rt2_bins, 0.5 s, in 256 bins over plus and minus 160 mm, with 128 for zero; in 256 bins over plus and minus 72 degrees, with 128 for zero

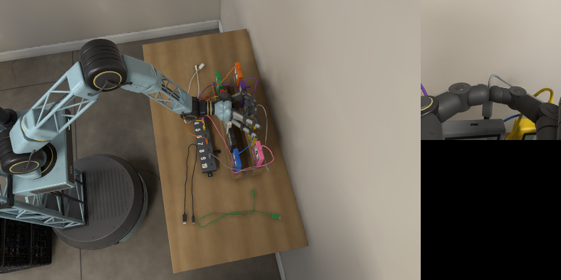R 963 48 264, 98 -18 0, -18 -98 7, 0, tips 0 -14 158, 30 107 171, 0 7 160, -30 118 163. Base. Camera 659 -485 1420, 7 34 -94, 98 -20 0

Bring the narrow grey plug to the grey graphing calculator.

0 122 128 129 133 153 139 255 128 128 128 128 128 128 128 128 128 128 129 126 128 128 128
